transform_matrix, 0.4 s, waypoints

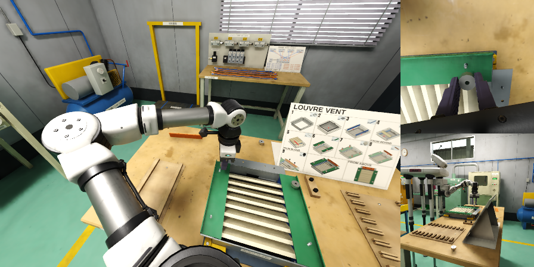R 614 -91 110, 0 0 -100, 100 -8 0, 24. Base. Head 0 39. Camera 256 0 549, 78 0 -63, 0 -100 0
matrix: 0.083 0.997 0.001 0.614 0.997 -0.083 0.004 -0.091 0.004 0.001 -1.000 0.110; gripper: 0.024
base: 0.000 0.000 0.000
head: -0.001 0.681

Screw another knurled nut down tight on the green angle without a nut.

matrix: 0.084 0.996 0.001 0.614 0.996 -0.084 0.003 -0.079 0.004 0.001 -1.000 0.102; gripper: 0.000
